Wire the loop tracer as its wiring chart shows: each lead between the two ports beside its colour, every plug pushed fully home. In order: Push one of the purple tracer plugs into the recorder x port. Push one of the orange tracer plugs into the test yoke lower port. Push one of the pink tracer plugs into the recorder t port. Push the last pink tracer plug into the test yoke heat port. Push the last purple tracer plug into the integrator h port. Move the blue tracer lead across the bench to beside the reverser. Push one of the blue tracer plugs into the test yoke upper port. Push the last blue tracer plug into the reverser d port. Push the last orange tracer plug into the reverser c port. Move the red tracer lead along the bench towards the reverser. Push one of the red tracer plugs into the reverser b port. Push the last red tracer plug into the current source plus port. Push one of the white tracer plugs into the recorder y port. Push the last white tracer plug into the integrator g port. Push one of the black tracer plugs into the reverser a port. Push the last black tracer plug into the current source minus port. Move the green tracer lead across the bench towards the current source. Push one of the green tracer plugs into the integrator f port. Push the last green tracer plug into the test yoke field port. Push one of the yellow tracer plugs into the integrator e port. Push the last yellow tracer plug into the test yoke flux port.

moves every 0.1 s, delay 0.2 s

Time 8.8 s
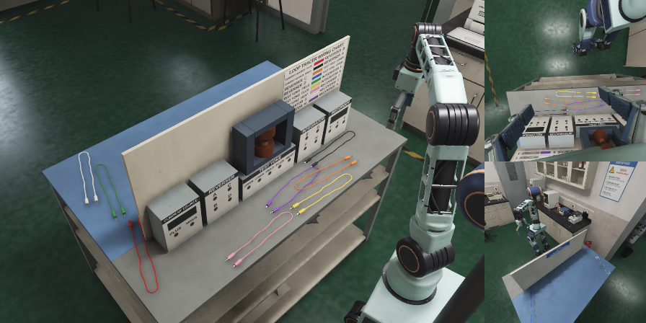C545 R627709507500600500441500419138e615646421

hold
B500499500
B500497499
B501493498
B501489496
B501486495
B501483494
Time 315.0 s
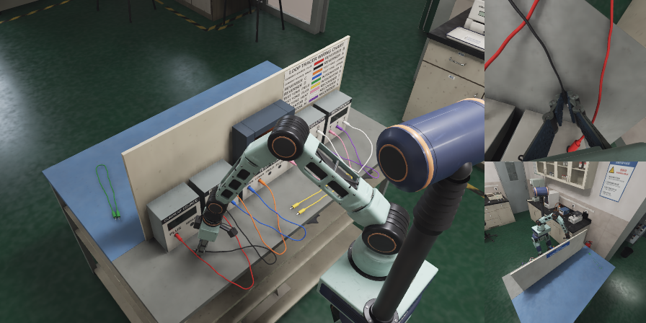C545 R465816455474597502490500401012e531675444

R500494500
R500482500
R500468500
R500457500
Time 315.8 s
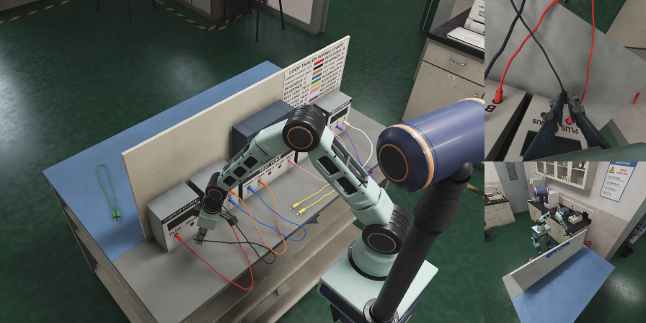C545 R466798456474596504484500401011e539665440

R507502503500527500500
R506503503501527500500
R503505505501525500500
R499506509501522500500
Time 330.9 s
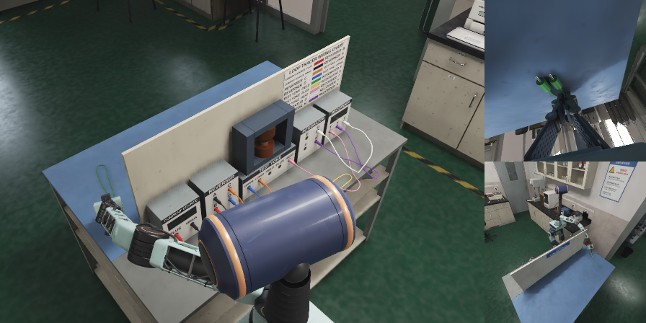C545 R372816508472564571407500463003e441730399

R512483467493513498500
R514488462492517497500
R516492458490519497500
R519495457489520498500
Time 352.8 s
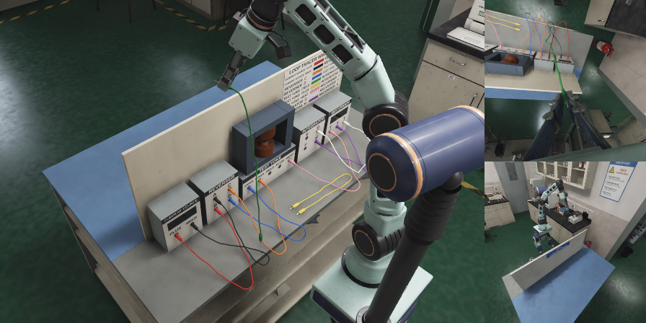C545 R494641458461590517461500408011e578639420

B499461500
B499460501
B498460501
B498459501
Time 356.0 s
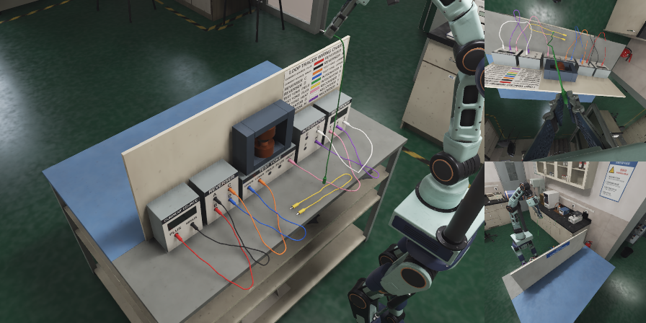C545 R565641521460590516462500407011e651639485

hold
hold
hold
hold
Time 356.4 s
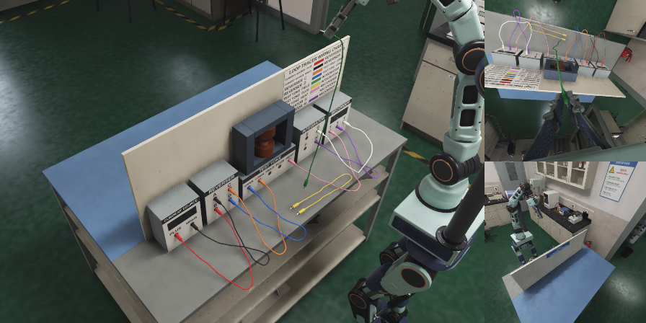C545 R565641521460590516462500407011e651639485

hold
hold
hold
hold
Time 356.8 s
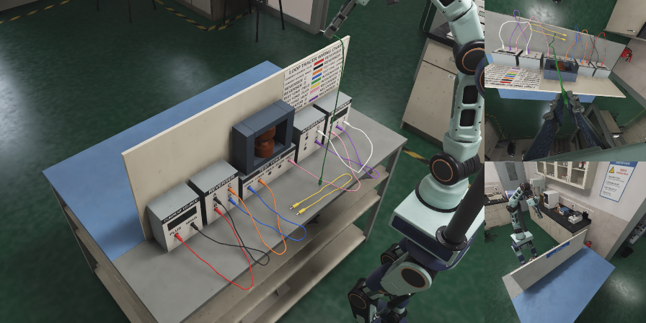C545 R565641521460590516462500407011e651639485

hold
hold
hold
hold
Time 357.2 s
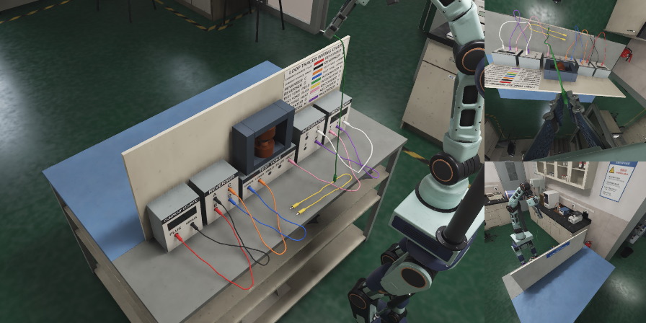C545 R565641521460590516462500407011e651639485

hold
hold
hold
hold
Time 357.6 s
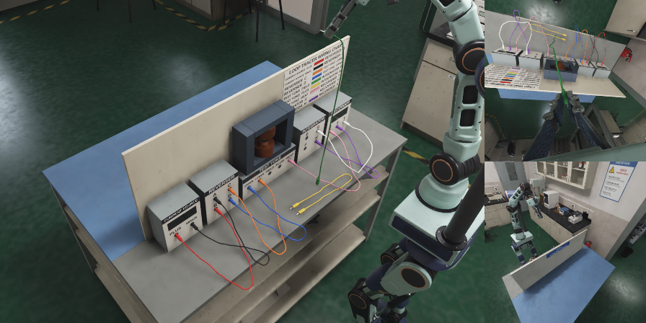C545 R565641521460590516462500407011e651639485

hold
hold
hold
hold
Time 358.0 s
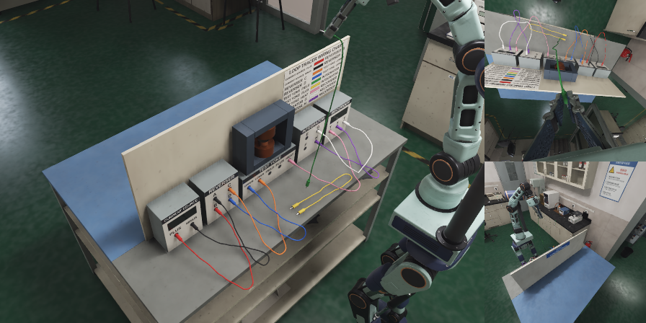C545 R565641521460590516462500407011e651639485

hold
hold
hold
hold
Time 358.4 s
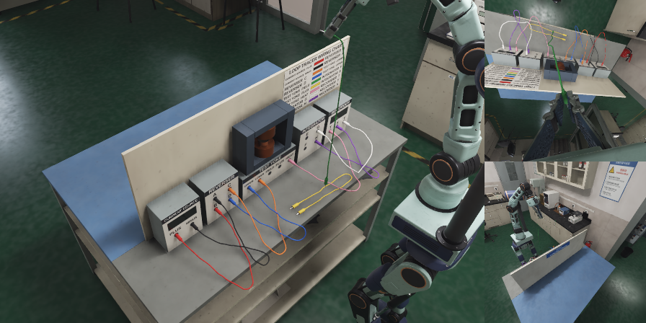C545 R565641521460590516462500407011e651639485

hold
hold
hold
hold
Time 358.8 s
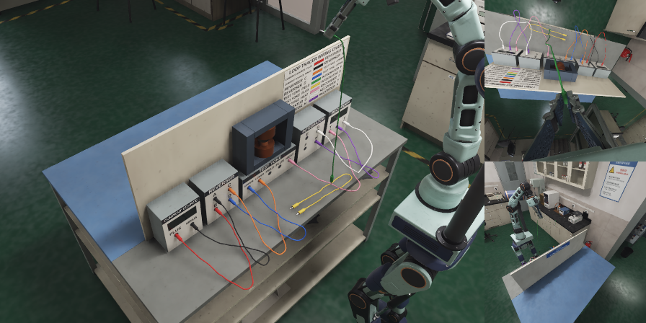C545 R565641521460590516462500407011e651639485

hold
hold
hold
hold
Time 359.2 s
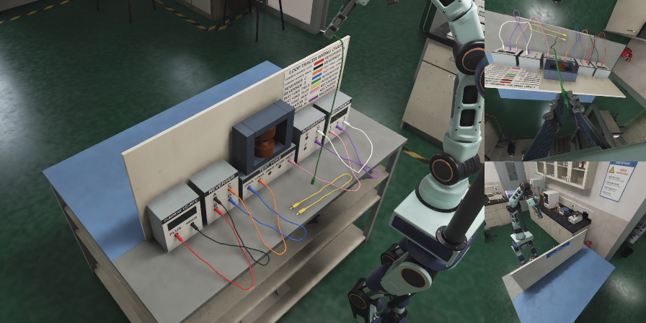C545 R565641521460590516462500407011e651639485

hold
hold
hold
hold
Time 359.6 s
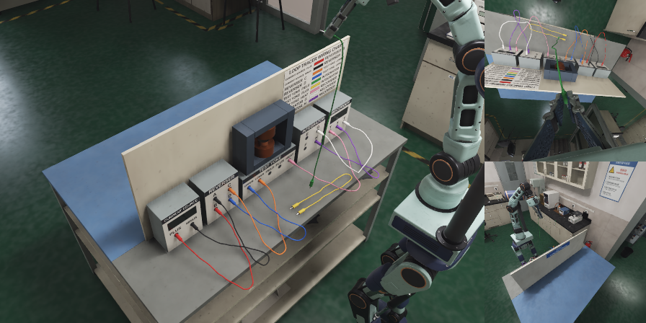C545 R565641521460590516462500407011e651639485

hold
hold
hold
hold
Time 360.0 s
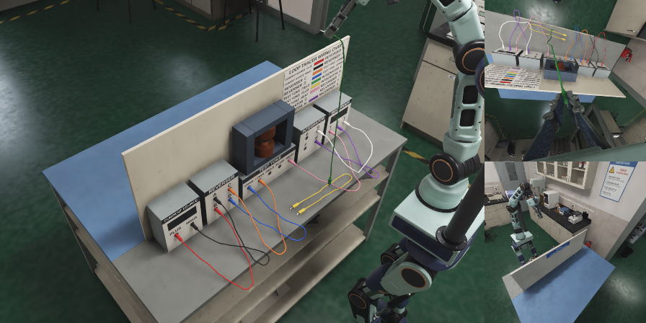C545 R565641521460590516462500407011e651639485

hold
hold
hold
hold
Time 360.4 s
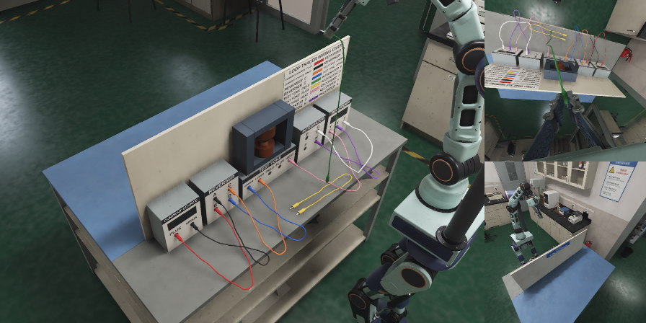C545 R565641521460590516462500407011e651639485

hold
hold
hold
hold
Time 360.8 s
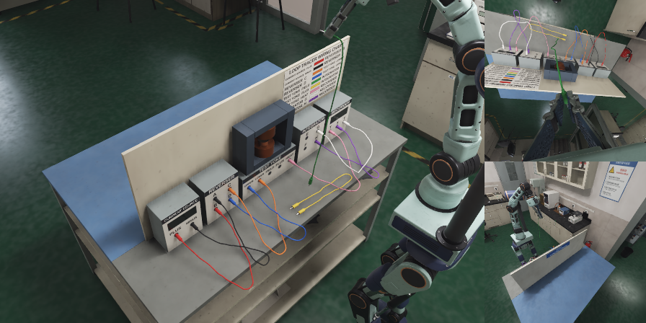C545 R565641521460590516462500407011e651639485

hold
hold
hold
hold
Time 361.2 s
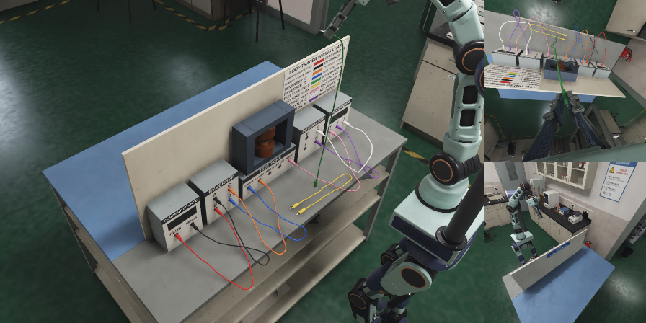C545 R565641521460590516462500407011e651639485

hold
hold
hold
hold
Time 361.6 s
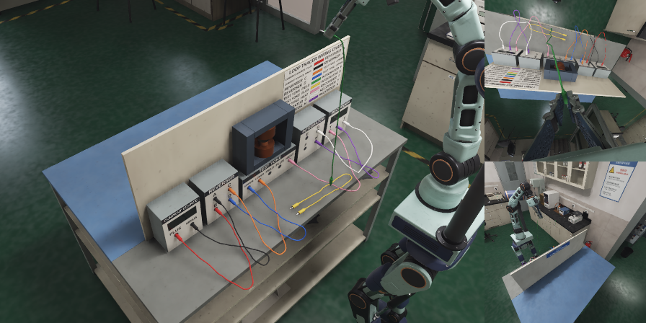C545 R565641521460590516462500407011e651639485

hold
hold
hold
hold
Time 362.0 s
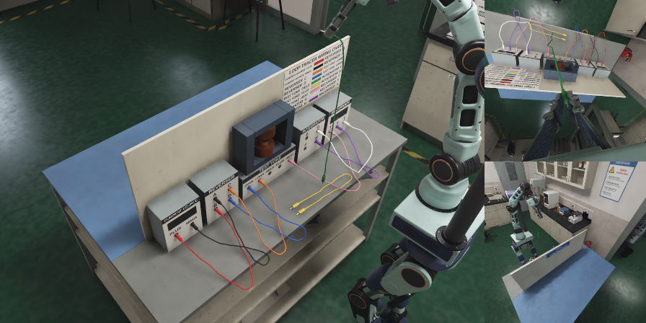C545 R565641521460590516462500407011e651639485

R493507506500501500500
R485515513
R477524520500502500500
R476532522499504499500
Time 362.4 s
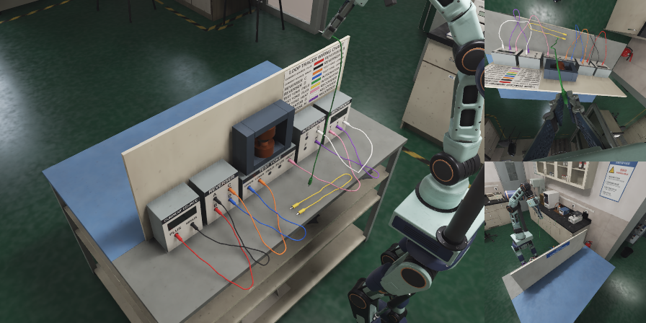C545 R563643522461590517461500408011e651640486

R481541517497505495500
R489548512496505491500
R499551504494505488500
R508551497493505486500
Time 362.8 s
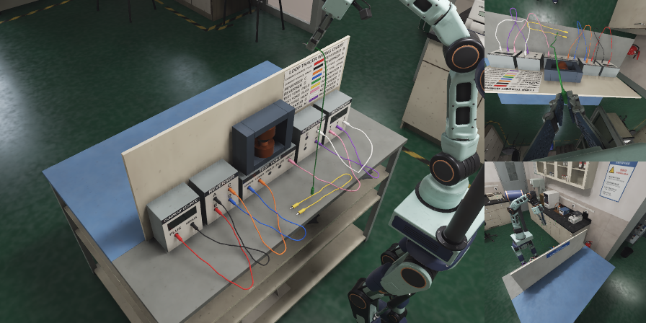C545 R555658530467593516456500410011e647641491

R514548493492505486500
R519549492492505486500
R523549493493505487500
R526549495493505489500
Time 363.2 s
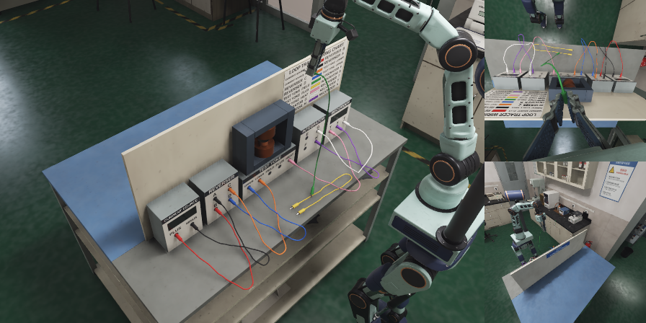C545 R558680529487599507449500414011e644643494

R528548498494504492500
R529547501496504494500
R529548504497504495500
R527547508498504497500
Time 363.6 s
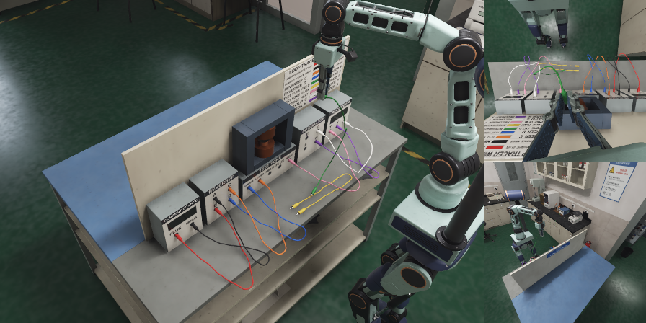C545 R570702528502600499444500417011e647642493

R526548512499503498500
R525549515500503499500
R521549516501504501500
R518549518502504503500
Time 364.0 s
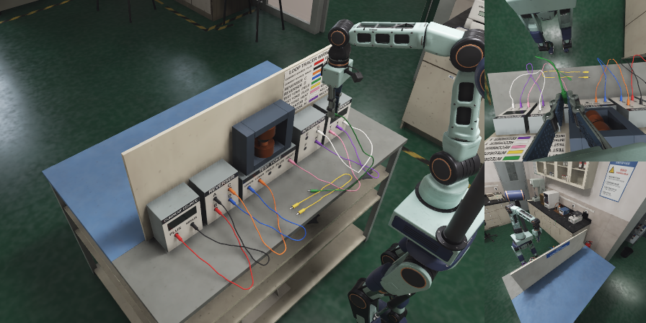C545 R580721531506600496440500420011e651640490

R514551519504504504500e504501508
R510552520506505506500e503502511
R505551519507505507500
R502551518508505508500
